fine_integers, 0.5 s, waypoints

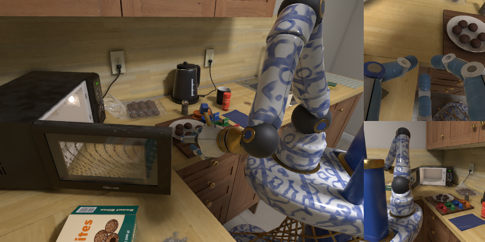R 426 144 176, 63 -58 -52, -78 -53 -34, 22, tips 0 -19 146, 17 9 146, -16 10 147. Base. Camera 363 668 543, 15 -86 -49, -98 -20 4
42594,14392,17594,21768,-14220,14422,2204,0,-1913,14625,1657,919,14623,-1631,973,14677,0,0,0

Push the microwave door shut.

43406,25797,20443,22850,-11391,16209,2179,0,-1932,14631,1687,930,14635,-1603,935,14619,-9,8,0
